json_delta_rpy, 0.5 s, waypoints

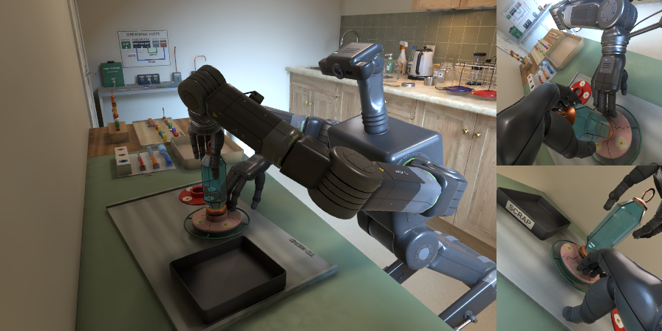R 466 -22 893, 30 14 -94, 86 40 33, 67, tips 15 6 124, 21 88 125, 4 88 125, -12 89 122, -28 91 109. L 543 15 1028, 0 0 -100, 22 98 0, 68, tips 15 -5 124, 21 -88 125, 4 -89 126, -13 -89 122, -28 -90 108. Base. Camera 713 766 1332, -29 -88 -37, -95 32 -2

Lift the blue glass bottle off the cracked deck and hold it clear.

{"right": {"position": {"x": -1.1, "y": -0.5, "z": -6.2}, "rotation": {"roll": -0.8, "pitch": 1.2, "yaw": 0.1}, "grip": 0.55, "thumb": {"thumb_x": 0.1, "thumb_y": -0.1, "thumb_z": 0.0}, "index": {"index_x": 0.2, "index_y": -7.7, "index_z": 0.4}, "middle": {"middle_x": 0.0, "middle_y": 0.4, "middle_z": 0.1}, "ring": {"ring_x": 0.0, "ring_y": -0.5, "ring_z": 0.0}, "little": {"little_x": 0.0, "little_y": 0.2, "little_z": -0.5}}, "left": {"position": {"x": 0.2, "y": -0.1, "z": 0.3}, "rotation": {"roll": 0.0, "pitch": 0.1, "yaw": -9.4}, "grip": 0.40, "thumb": {"thumb_x": 1.7, "thumb_y": -29.1, "thumb_z": -3.8}, "index": {"index_x": 0.0, "index_y": 16.8, "index_z": -1.3}, "middle": {"middle_x": 0.9, "middle_y": 11.0, "middle_z": -1.2}, "ring": {"ring_x": 0.0, "ring_y": 9.5, "ring_z": 0.0}, "little": {"little_x": 0.0, "little_y": 9.0, "little_z": 0.9}}, "base": {"forward": -0.2, "left": -0.1, "turn_left": 0.0}}
